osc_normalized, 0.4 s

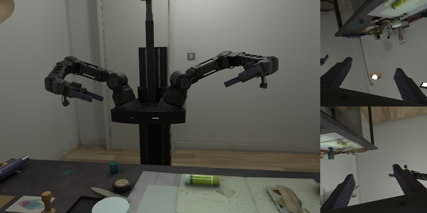R 440 -180 212, 21 94 -25, -97 18 -13, 78. L 426 448 294, 64 -74 -22, 75 52 42, 87. Camera 1437 268 378, -97 -14 -19, -14 99 -2

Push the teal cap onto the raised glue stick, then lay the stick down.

[0.206, 0.179, -0.057, -0.302, -0.222, 0.217, -0.02, 0.116, 0.073, 0.237, 0.412, 0.124, 0.123, -0.02]
